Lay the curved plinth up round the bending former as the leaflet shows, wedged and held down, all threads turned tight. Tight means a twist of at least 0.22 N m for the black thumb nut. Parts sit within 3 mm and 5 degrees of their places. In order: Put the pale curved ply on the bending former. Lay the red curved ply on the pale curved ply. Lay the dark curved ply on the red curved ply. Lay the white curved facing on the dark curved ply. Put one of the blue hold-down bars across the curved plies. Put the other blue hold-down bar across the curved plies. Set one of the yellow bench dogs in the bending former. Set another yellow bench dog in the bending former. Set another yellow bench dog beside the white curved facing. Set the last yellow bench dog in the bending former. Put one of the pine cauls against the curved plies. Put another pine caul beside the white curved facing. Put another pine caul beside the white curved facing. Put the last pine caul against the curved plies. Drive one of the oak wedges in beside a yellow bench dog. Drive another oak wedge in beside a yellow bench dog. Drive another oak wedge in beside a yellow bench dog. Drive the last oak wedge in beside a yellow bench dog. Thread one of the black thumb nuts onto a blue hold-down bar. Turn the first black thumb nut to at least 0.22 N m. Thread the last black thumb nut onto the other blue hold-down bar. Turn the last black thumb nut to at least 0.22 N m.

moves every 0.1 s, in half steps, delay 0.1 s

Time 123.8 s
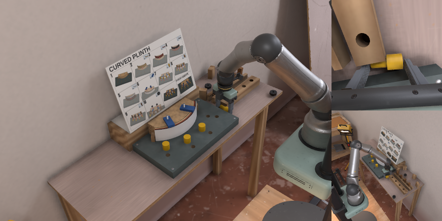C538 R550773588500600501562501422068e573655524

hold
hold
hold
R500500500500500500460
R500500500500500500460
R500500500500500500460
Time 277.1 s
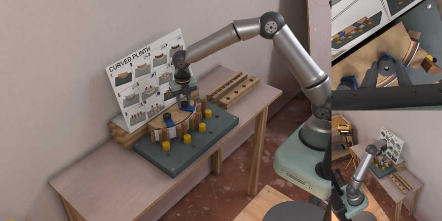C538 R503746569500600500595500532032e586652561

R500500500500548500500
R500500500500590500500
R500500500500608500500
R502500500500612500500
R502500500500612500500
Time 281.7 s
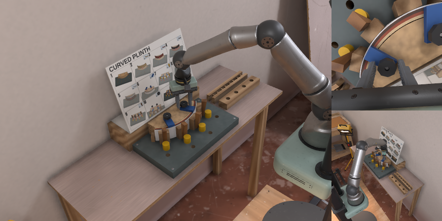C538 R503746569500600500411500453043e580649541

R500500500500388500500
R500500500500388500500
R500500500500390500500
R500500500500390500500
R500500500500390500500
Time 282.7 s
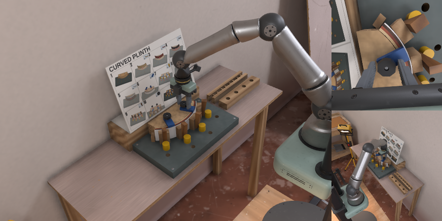C538 R503746569500600499586499449043e584651556

R500500502502390500500
R502500500500390500500
R500500500500390500500
R500500500500396500500
R500500500500436500500
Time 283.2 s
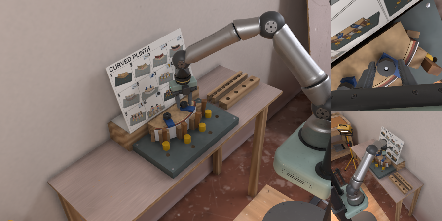C538 R503746569500600500587500549043e586653564

R500500500500478500500
hold
hold
R500500500500502500460
R500500500500502500460
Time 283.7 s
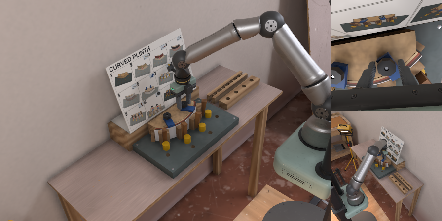C538 R503746569500600500576499564043e586653565

R500500500500500500465
hold
R500500500500508500500
R500500500500548500500
R500500500500590500500
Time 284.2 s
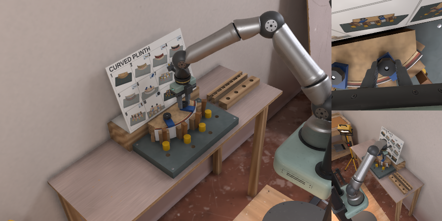C538 R503746569500600500581500558032e586653564

R500502500500610500500
R502502500500614500500
R502502500500614500500
R502502500500612500500
R502502500500612500500
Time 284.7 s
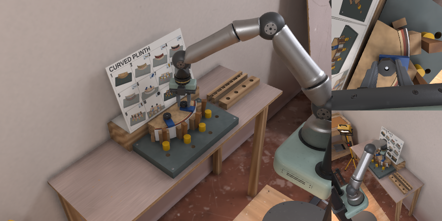C538 R503746569501600500591500459032e584650556

R502502500500614500500
R502502500500614500500
R502502500500612500500
R502502500500612500500
R502502500500612500500
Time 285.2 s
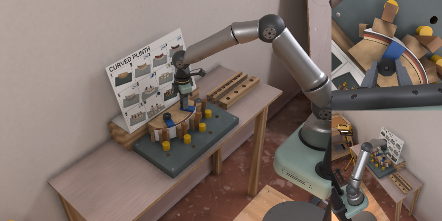C538 R503746569500600500518500402032e582650549

R502502500500614500500e492498466
R502502500500614500500
R502502500500614500500
R502502500500612500500
R500502500500612500500
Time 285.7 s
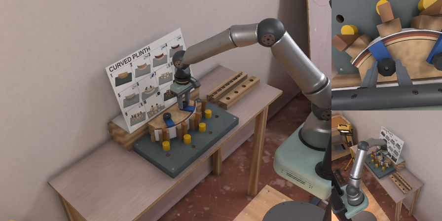C538 R503746569500600500415500447032e580649540

R502502500500612500500
R502502500500614500500
R502502500500614500500
R502502500500614500500
R502502500500610500500
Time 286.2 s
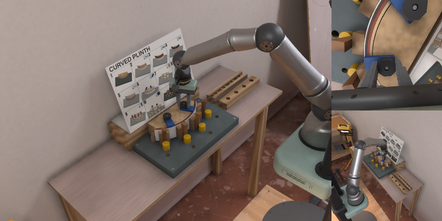C538 R503746569500600500413500550032e577651532

R502502500500592500500
R502502500500572500500
R502502500500552500500
R502502500500538500500
R502502500500522500500
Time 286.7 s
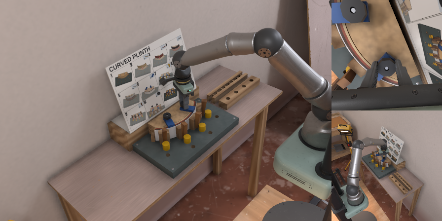C538 R503746569500600500465500594032e575652528

hold
hold
R502502500500502498511
hold
R500502500500502500500
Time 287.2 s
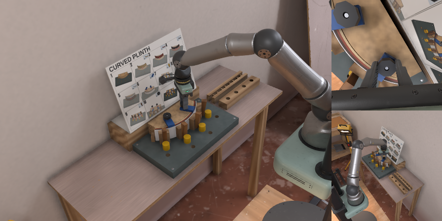C538 R503746569500600500471500596043e575652527

hold
R500496500
R500480500
R500460498
R508440491
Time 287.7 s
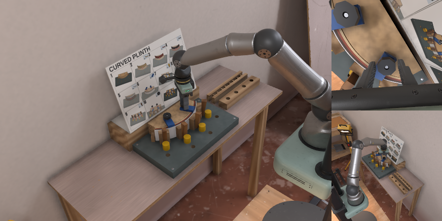C538 R503745569500600500472500596043e576651527

R520426481
R537428464
R550438450
R552448449
R547456454
